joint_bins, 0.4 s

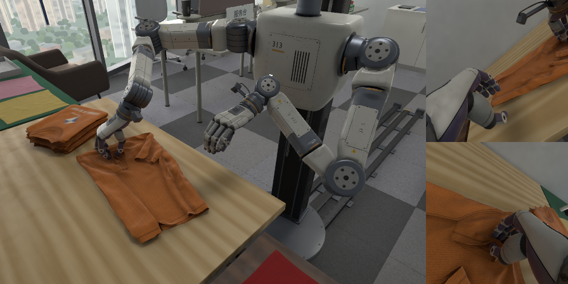R joints 83 68 -102 109 41 -68 89, 552 -388 820, 1 -1 -100, 83 -55 2, 13, tips 16 37 122, 21 64 124, 4 67 125, -12 65 122, -28 67 110. L joints 40 9 -74 131 -14 -104 60, 414 -71 907, 41 -11 -91, -88 23 -42, 44, tips 14 -17 124, 21 -76 125, 4 -76 125, -13 -77 122, -28 -78 109. Torso joints 631. Base. Camera 978 353 1387, -66 -51 -55, -61 79 0

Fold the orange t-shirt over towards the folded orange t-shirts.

128 127 128 125 129 129 126 0 128 128 128 128 127 127 128 125 128 128 127 128 128 127 128 128 128 128 128 128 128 128 117 128 128 128 128 128 128 128 128 128 128 128 128 128 128 128 128 128 128 128
